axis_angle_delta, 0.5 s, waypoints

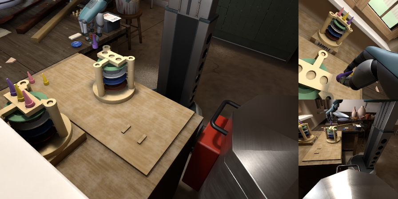R 489 -91 943, 0 -1 -100, 97 -23 0, 2, tips 15 36 124, 16 60 125, 6 44 68. Camera 912 448 1294, -60 -40 -70, -60 80 5

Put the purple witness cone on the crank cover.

position: -1.5 3.3 -0.3; rotation: 0.14 0.01 0.99 3.7; gripper: 0.0; thumb: 0.1 0.5 -0.1; index: 0.1 -0.5 -0.1; middle: 0.0 0.0 0.0
